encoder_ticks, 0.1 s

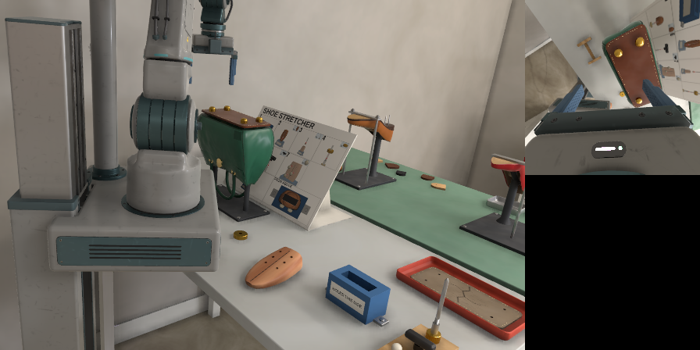R joints -86 13 -10 102 2 65 156, 161 448 373, 1 1 -100, 99 17 1, 110. Torso joints 555. Base. Camera 104 -886 555, 16 93 -32, 99 -14 9
1068,2197,1931,3203,2073,2787,3820,110,555,0,0,2048

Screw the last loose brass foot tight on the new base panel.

1063,2143,1934,3252,2062,2795,3829,110,555,0,0,2048
